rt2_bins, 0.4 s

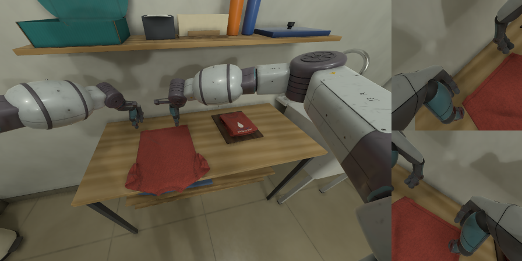R 840 -77 108, -6 1 -100, 100 -6 -6, 50, tips 21 23 153, 30 93 154, 6 93 155. L 892 144 96, -7 3 -100, -95 30 7, 38, tips 22 -29 153, 30 -87 154, 6 -88 154. Base. Camera 218 -22 592, 71 -20 -68, -27 -96 0

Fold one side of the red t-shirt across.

0 90 153 130 128 124 128 148 128 128 128 128 128 128 128 128 128 128 127 123 125 126 85 173 128 128 128 128 128 128 128 128 128 128 128 128
